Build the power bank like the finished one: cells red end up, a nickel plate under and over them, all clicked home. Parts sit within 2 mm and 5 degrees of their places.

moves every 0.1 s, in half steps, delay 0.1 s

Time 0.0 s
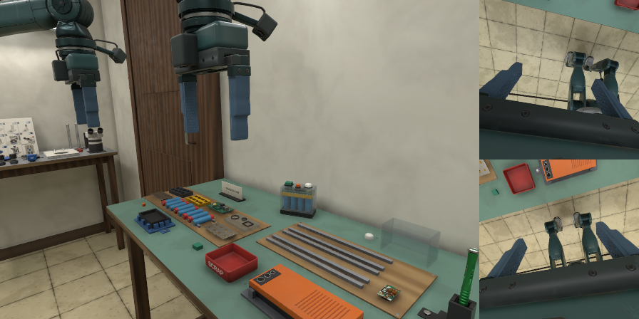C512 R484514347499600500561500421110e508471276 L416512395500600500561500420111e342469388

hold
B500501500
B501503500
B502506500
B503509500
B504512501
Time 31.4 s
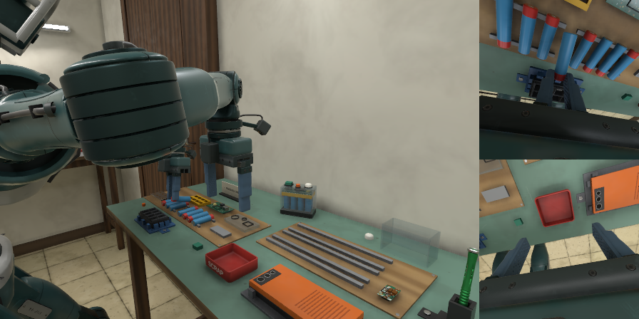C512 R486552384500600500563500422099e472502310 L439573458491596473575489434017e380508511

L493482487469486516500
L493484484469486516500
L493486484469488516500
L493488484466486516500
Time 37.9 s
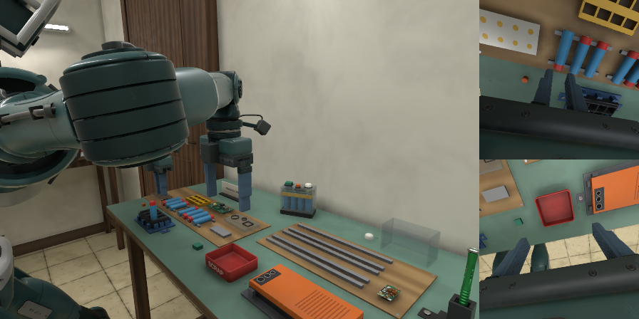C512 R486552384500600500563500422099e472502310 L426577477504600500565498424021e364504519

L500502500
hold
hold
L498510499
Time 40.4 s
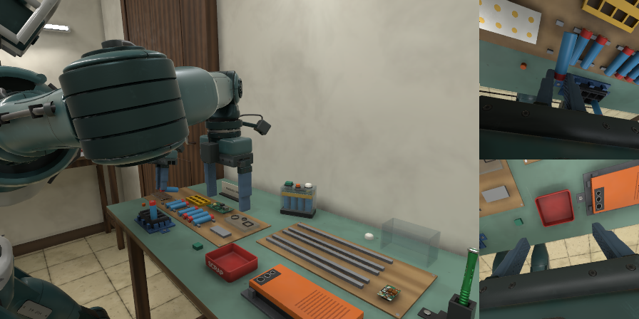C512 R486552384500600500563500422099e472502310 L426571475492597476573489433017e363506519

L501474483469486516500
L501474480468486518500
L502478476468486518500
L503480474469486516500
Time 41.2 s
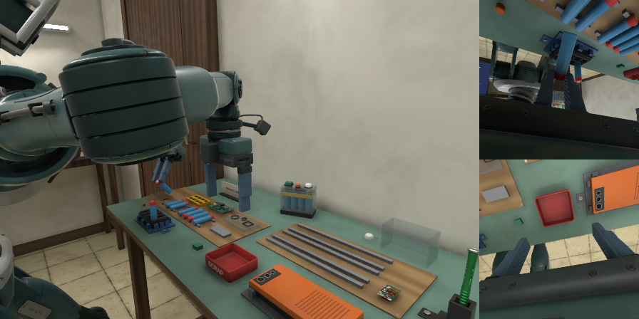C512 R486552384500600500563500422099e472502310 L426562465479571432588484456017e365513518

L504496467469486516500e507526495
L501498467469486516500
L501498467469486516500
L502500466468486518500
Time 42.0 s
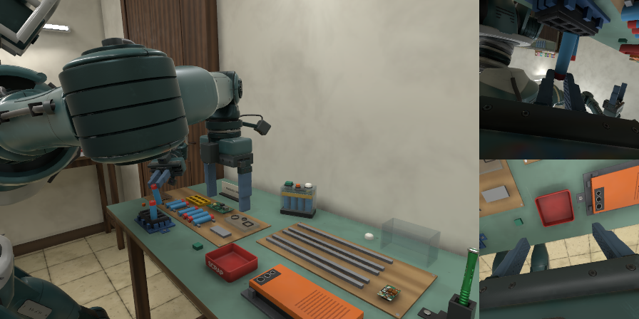C512 R486552384500600500563500422099e472502310 L428561451483527405598494481017e365528516

L501500470470486515500
L502500481481492511500
hold
hold
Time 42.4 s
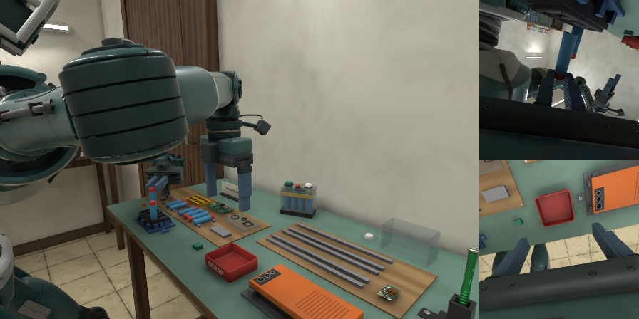C512 R486552384500600500563500422099e472502310 L428561446489509401599500489017e363536514

hold
L498504480
L496508463e504502498
L496510466
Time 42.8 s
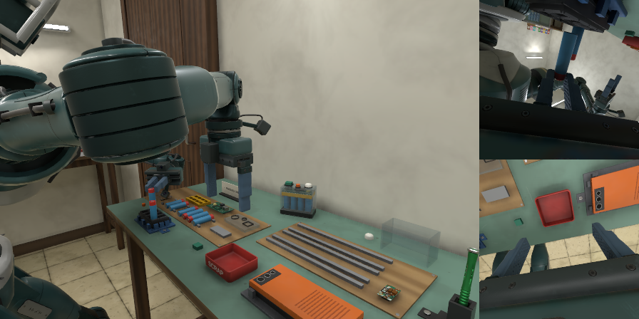C512 R486552384500600500563500422099e472502310 L428561443489509401599500489017e363536514

L498508486
L498512496
L500516500
L500520500
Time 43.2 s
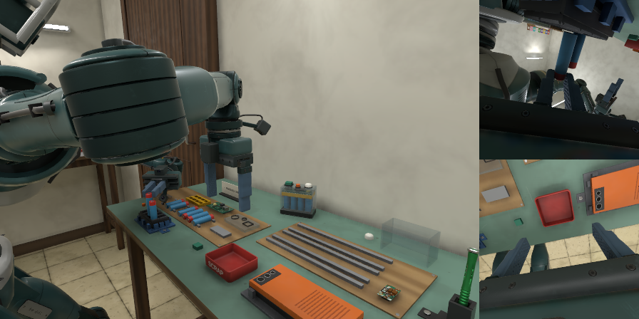C512 R486552384500600500563500422099e472502310 L427563440489509401599500489017e364537513

L500518500
L500514500
hold
hold
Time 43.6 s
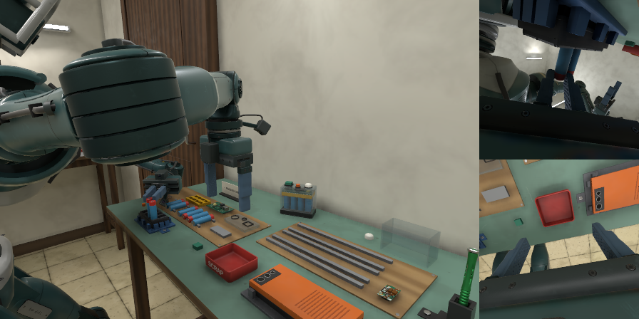C512 R486552384500600500563500422099e472502310 L428567440489509401599500489017e364539512

L500500500
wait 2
L500500500500500500510
L500500500500500500504
L500490500
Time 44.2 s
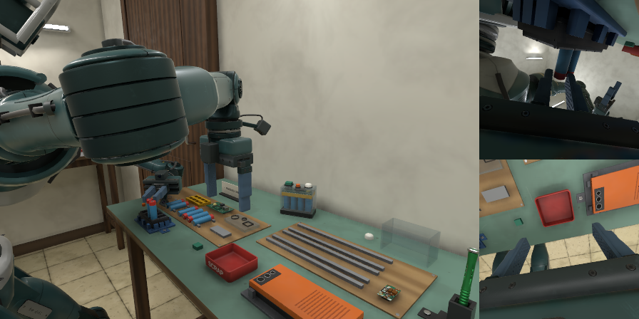C512 R486552384500600500563500422099e472502310 L428567440489509401599500489026e364539512

L500472500
L502462501507502495500
L506468502519508489500
L512482504528512484500
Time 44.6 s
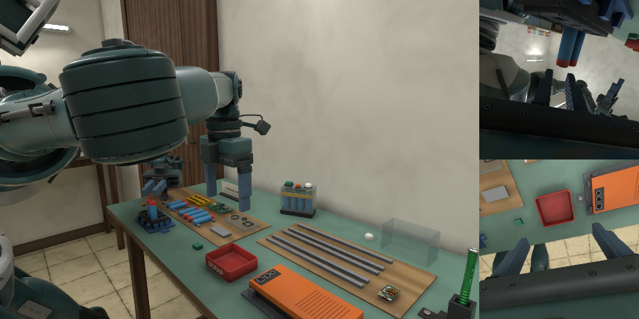C512 R486552384500600500563500422099e472502310 L427561440487513402599498487021e364537513

L519498505531514484500e536452500
L521508506531514484500
L522512508532514482500
L519514508532514482500
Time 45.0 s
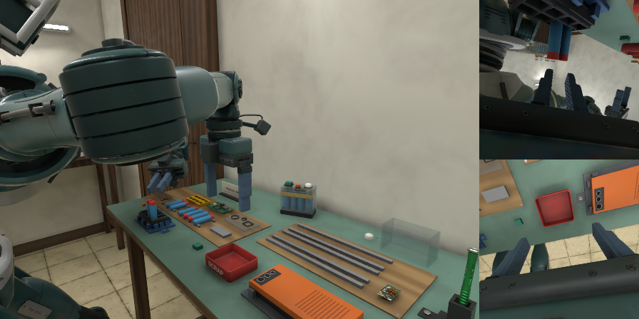C512 R486552384500600500563500422099e472502310 L431561442481536409597490476021e370527514

L519514508532514482500
L521514506532514482500
L521514506531514484500
L521514506531514484500
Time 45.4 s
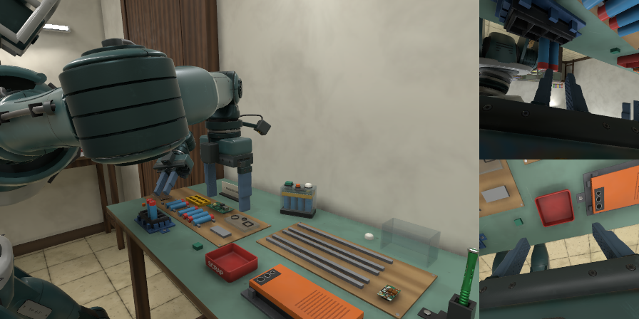C512 R486552384500600500563500422099e472502310 L436565443478562424591485462021e379519511

L521514506532514482500
L521514506532514482500
L521512506532514482500
L521512506532514482500
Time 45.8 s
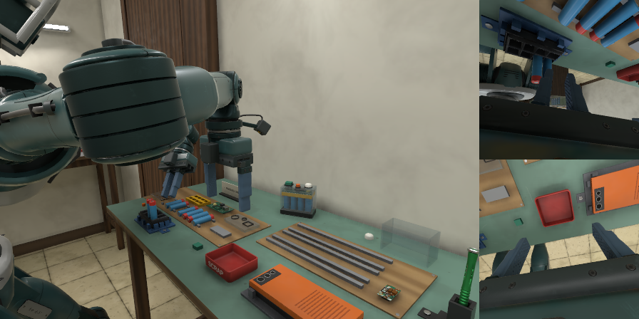C512 R486552384500600500563500422099e472502310 L440568445480578441585484450021e383514509

L519514508532512482500e521460484
L519514508531512481500
L521514506531514484500
L521514506531514484500
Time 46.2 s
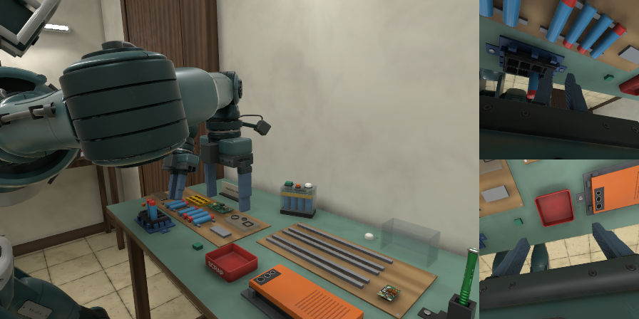C512 R486552384500600500563500422099e472502310 L444571446487592462578486439021e388506505

L519514505532514482500
L516516505532514482500
L513520503532514482500
L510522500532514482500
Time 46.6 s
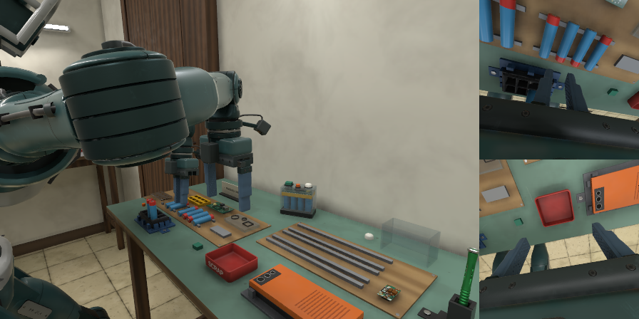C512 R486552384500600500563500422099e472502310 L448574447496599486570493429021e393500500

L507522501531514481500
L503518500524510486500
hold
L500502500
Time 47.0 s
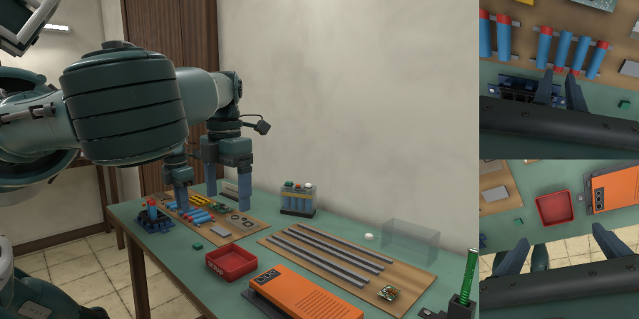C512 R486552384500600500563500422099e472502310 L449579448507600506563500422021e397496495

L499500502500500500500
L500500500
L500504500
L500510503
L499512504
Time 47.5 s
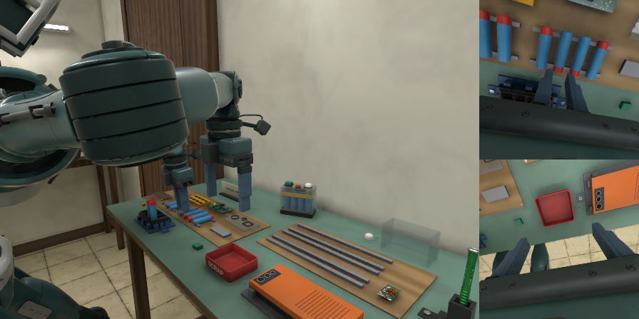C512 R486552384500600500563500422099e472502310 L449579448507600506563500422021e397496494

L499512504
L499516502
L500524500
L501524498
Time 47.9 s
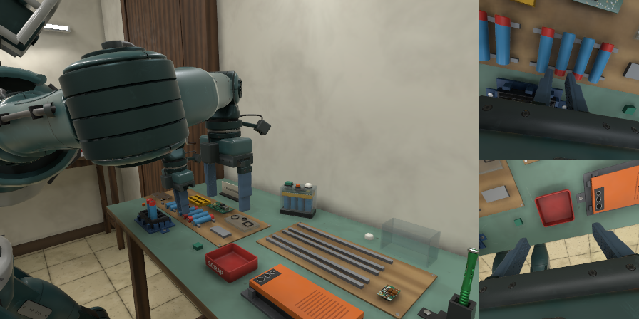C512 R486552384500600500563500422099e472502310 L449582448507600506563500422021e397497495

L500514500
L500506500
hold
L500500500
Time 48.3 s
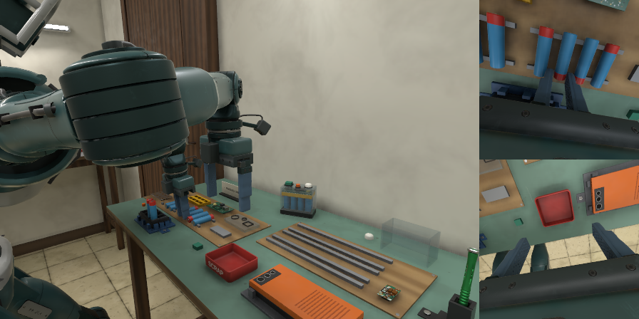C512 R486552384500600500563500422099e472502310 L449585448507600506563500422021e398500494

L500500500500498500488
hold
hold
hold
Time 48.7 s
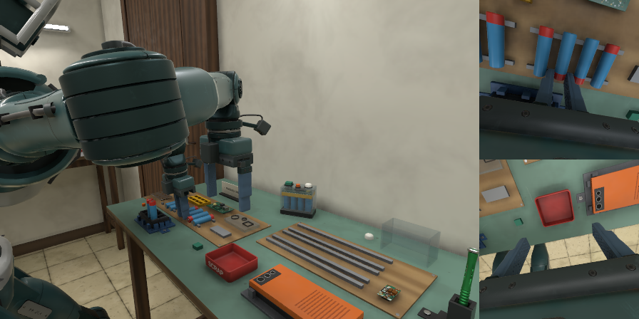C512 R486552384500600500563500422099e472502310 L449585448507600506563500423017e398499494

L499496502
L499480502
L500464500499500502500
L500462500487496507500
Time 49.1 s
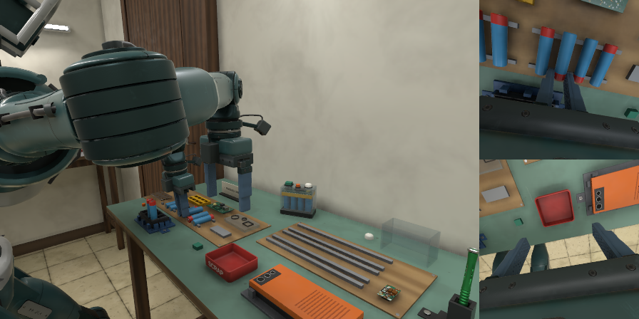C512 R486552384500600500563500422099e472502310 L449582449507600506564500423017e397499494

L500468500474490513500
L497472503469486516500
L494472501468486518500
L493474502468486518500e484516520
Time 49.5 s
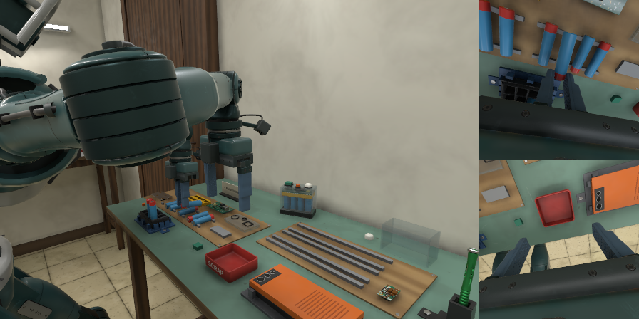C512 R486552384500600500563500422099e472502310 L449575448498599488569493428017e394499499

L493474502468486518500
L490474502469486516500
L487476500469486516500
L486478502468486518500
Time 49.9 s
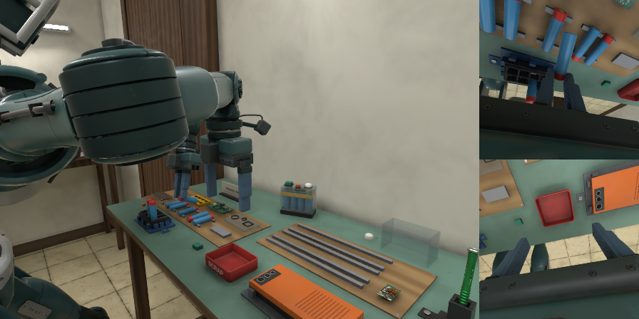C512 R486552384500600500563500422099e472502310 L447570449488593464578486438017e390503503

L483478502468488518500
L480480502468488518500
L479482501469486519500
L478484502469486519500
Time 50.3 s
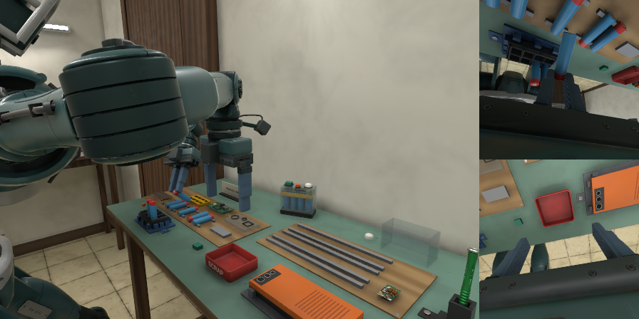C512 R486552384500600500563500422099e472502310 L442564449480577440586484451017e384511508

L476486501469486516500
L475490503469486516500
L473492501468486518500
L473492501468486518500
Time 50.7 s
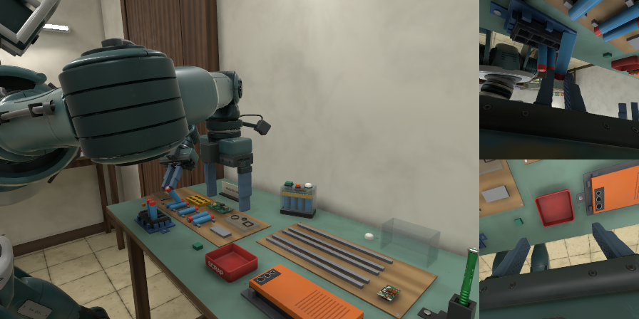C512 R486552384500600500563500422099e472502310 L438562449479561424592485463017e379516511

L472494503468488518500e463530514
L470496502469488516500e464530512
L472498500469486516500e463534511
L472500500468486518500e460536509
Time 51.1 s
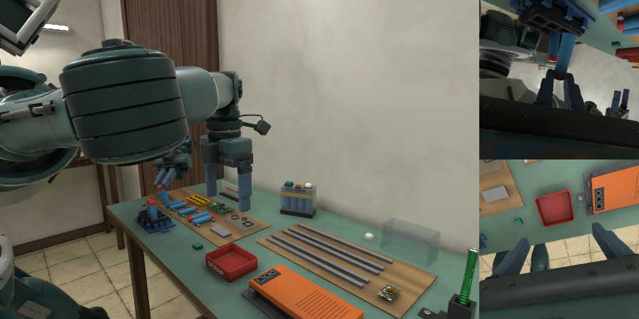C512 R486552384500600500563501422099e472502310 L432561450481539410596490475017e372524514

L472500503468486518500
L472500503468486518500
L473500501470488515500
L482500501482492509500
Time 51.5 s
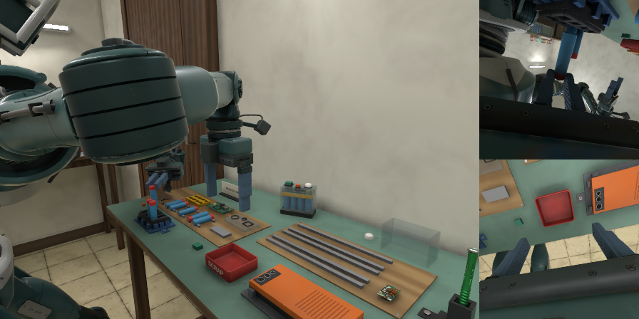C512 R486552384500600500563500422099e472502310 L426561450487514402599498487017e363531516

L493498499493498505500
hold
hold
L499506482
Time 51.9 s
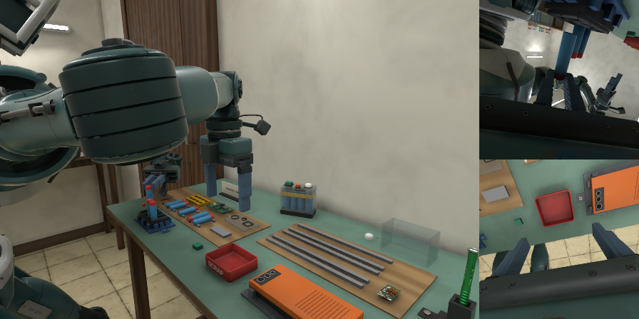C512 R486552384500600500563500422099e472502310 L425560450489508401599501489017e360534516

L498510465
L497510469
L497508487
L500512497
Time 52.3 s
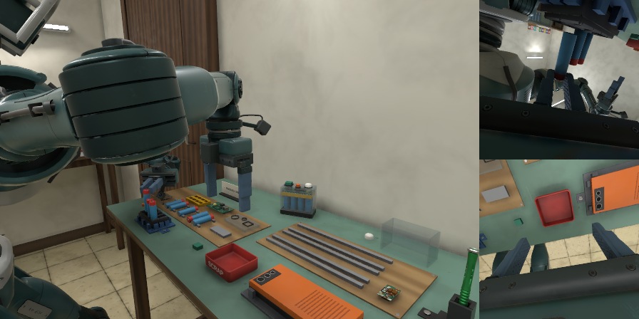C512 R486552384500600500563500422099e472502310 L424562445489509401599501489017e360535515

L500516500
L500518500
L498518499
L498514499
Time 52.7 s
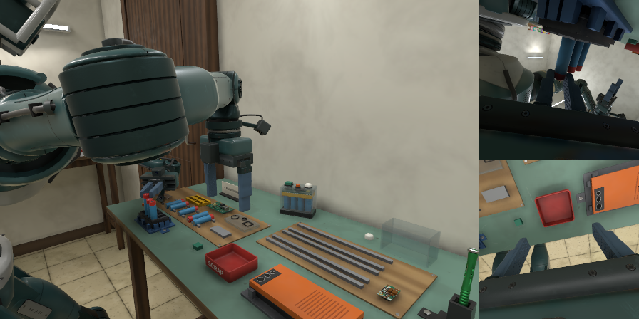C512 R486552384500600500563500422099e472502310 L424565445489509401599501489017e360537514

L500508500
L500502500501500498500
L500500500
hold
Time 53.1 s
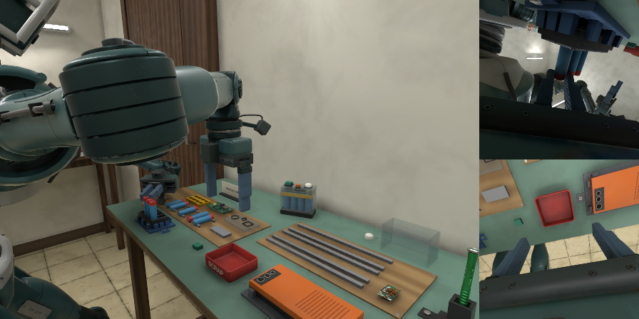C512 R486552384500600500563500422099e472502310 L424567445489509401599500489017e361538514

hold
L500500500500500500510
L500500500500500500504
L500490500
